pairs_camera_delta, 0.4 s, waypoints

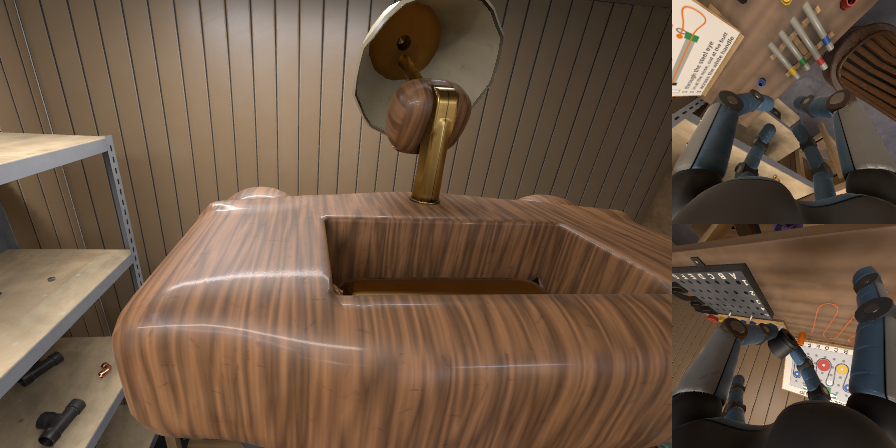R 49 523 1248, 25 48 84, -69 -52 51, 31, tips 0 -25 179, 120 0 176, 0 25 179, -120 0 176. L -386 365 1152, -5 92 39, 100 2 10, 45, tips 0 33 179, 33 0 179, 0 -32 179, -33 0 178. Base. Camera 1127, 5 -92 -39

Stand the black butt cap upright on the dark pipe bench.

R: position x=-18 y=+0 z=-21 rotation rx=+9.6 ry=-12.4 rz=-18.6 grip=-15 thumb thumb_x=+0 thumb_y=+8 thumb_z=-4 index index_x=+0 index_y=+0 index_z=+0 middle middle_x=+0 middle_y=-11 middle_z=-5 ring ring_x=+0 ring_y=+0 ring_z=+0 | L: position x=+0 y=+0 z=+0 rotation rx=+0.0 ry=+0.0 rz=+0.1 grip=+1 thumb thumb_x=+0 thumb_y=+0 thumb_z=+0 index index_x=+0 index_y=+0 index_z=+0 middle middle_x=+0 middle_y=-1 middle_z=+0 ring ring_x=+0 ring_y=+0 ring_z=+0 | base forward=+0 left=+0 turn_left=+0.0
